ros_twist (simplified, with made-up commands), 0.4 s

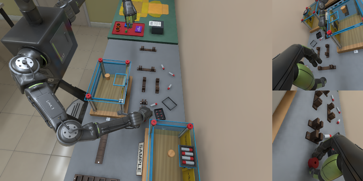R 559 -202 17, 20 -6 -98, 32 95 1, 24, tips 15 23 124, 24 61 126, 7 62 125, -10 40 66, -22 39 60. L 392 335 312, 4 -8 -100, -42 90 -9, 34, tips 15 -22 125, 24 -72 125, 7 -71 125, -10 -40 66, -21 -39 60. Base. Camera 519 -572 892, -3 55 -83, 100 10 3

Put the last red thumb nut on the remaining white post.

right_twist: {linear: {x: 0.000, y: 0.000, z: 0.000}, angular: {x: 0.00, y: 0.00, z: 0.00}}
right_gripper: {position: 0.006}
right_thumb: {thumb_x: 0.002, thumb_y: 0.035, thumb_z: -0.007}
right_index: {index_x: -0.002, index_y: -0.013, index_z: -0.006}
right_middle: {middle_x: 0.000, middle_y: -0.017, middle_z: -0.006}
right_ring: {ring_x: 0.000, ring_y: 0.000, ring_z: -0.009}
right_little: {little_x: 0.003, little_y: 0.000, little_z: -0.009}
left_twist: {linear: {x: 0.000, y: 0.000, z: 0.000}, angular: {x: 0.00, y: 0.00, z: 0.00}}
left_gripper: {position: 0.034}
left_thumb: {thumb_x: 0.000, thumb_y: 0.000, thumb_z: 0.000}
left_index: {index_x: 0.000, index_y: 0.000, index_z: 0.000}
left_middle: {middle_x: 0.000, middle_y: 0.000, middle_z: 0.000}
left_ring: {ring_x: 0.000, ring_y: 0.000, ring_z: 0.000}
left_little: {little_x: 0.000, little_y: 0.000, little_z: 0.000}
cmd_vel: {linear: {x: 0.000, y: 0.000}, angular: {z: 0.000}}
